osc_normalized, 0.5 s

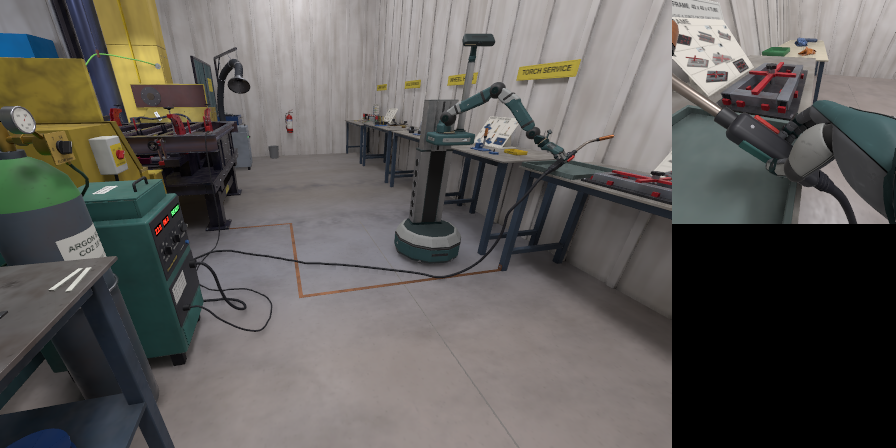R 571 519 940, -3 65 -76, 100 2 -3, 34, tips 15 23 124, 20 72 125, 5 73 124. Base. Camera 2161 -1035 1296, -91 9 -41, 10 100 0

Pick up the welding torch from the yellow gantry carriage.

[-0.012, 0.131, -0.130, -0.377, 0.122, 0.228, 0.59, -0.003, 0.004, 0.006, 0.000, 0.000, 0.000, 0.004, 0.002, -0.003, 0.000, 0.000, 0.000]
